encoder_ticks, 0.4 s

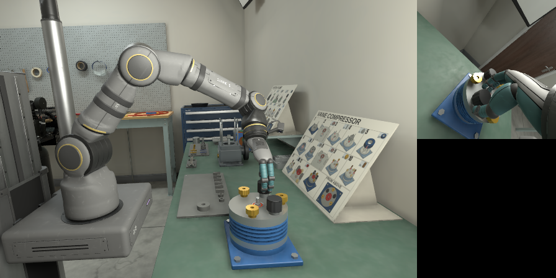R joints 13 32 29 89 -51 81 125, 508 -35 132, 1 0 -100, -7 -100 0, 41, tips 13 13 104, 21 66 105, 5 66 105. Torso joints 486. Base. Camera 363 -605 368, 2 98 -20, 100 -3 -4
2192,2413,2375,3063,1472,2970,3471,41,13,13,104,21,66,105,5,66,105,486,0,0,2048

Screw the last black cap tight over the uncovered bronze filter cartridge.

2410,2184,2448,3375,1441,2400,2875,40,13,13,104,20,66,105,5,67,105,486,0,0,2048
